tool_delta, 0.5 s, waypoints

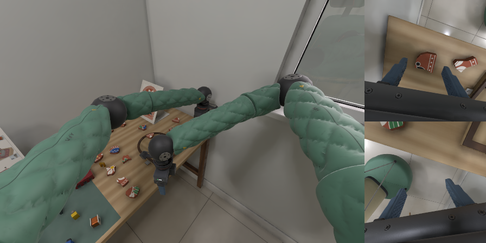R -70 588 346, 0 100 0, 17 0 99, 81. L 117 602 750, 0 100 0, -57 0 -82, 72. Base. Camera 1422, 0 61 79, 100 0 0

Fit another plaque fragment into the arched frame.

R500500500 L501500502500500500500 B500500500
